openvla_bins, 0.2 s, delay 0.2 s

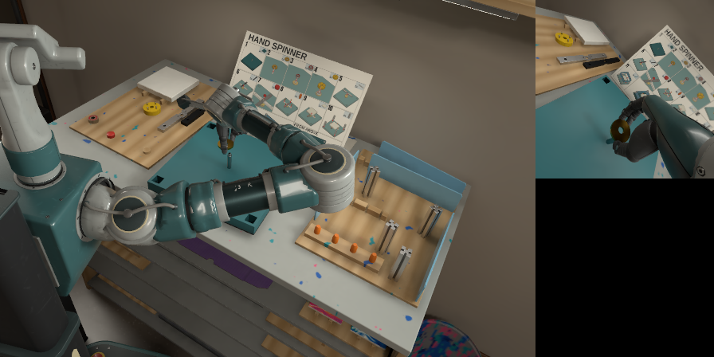R -110 -96 1172, -9 72 69, 18 -67 72, 34, tips 15 20 124, 24 70 125, 6 68 125, -10 43 56, -22 42 51. Base. Camera 1708, 9 -72 -68

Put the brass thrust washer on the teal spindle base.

128 129 128 128 128 128 52 128 128 128 128 128 128 128 128 128 128 128 128 128 128 128 128 128 128
